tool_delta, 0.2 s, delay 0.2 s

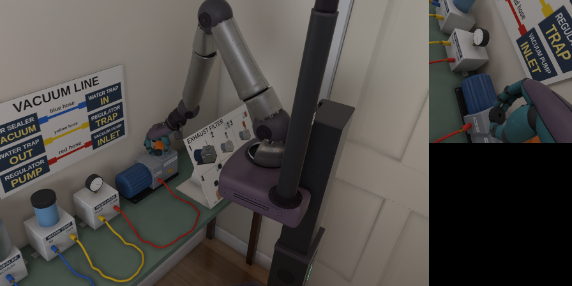R -167 798 1155, 0 98 19, -100 0 1, 24, tips 15 27 124, 24 66 125, 6 66 125, -10 42 56, -22 42 51. Base. Camera 1015, 3 54 84, 100 -6 0

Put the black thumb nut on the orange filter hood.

R399505471504500520486t501511498i499493498m500496499r500500500l500500500 B500500500
